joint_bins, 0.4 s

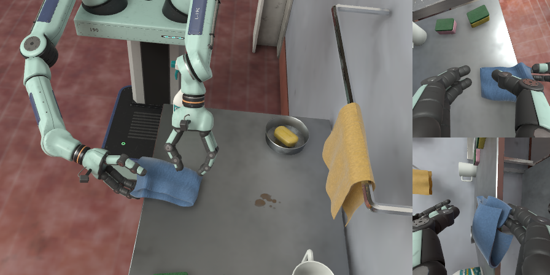R joints 22 104 74 45 -32 49 70, 826 109 919, 28 94 -17, -5 -17 -98, 95, tips 0 -59 176, 15 59 178, -15 58 178. L joints -10 47 -17 78 -27 29 84, 831 269 1033, 51 4 -86, -13 -98 -13, 44, tips 0 34 177, 15 -32 178, -15 -33 178. Torso joints 585. Camera 1562 323 2033, -64 -2 -77, -8 100 5

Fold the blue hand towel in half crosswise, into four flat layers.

129 128 128 128 128 129 127 111 128 135 128 128 117 128 128 116 128 128 128 128 128 128 128 128 74 128 128 128 128 128 128 128 128 128 128
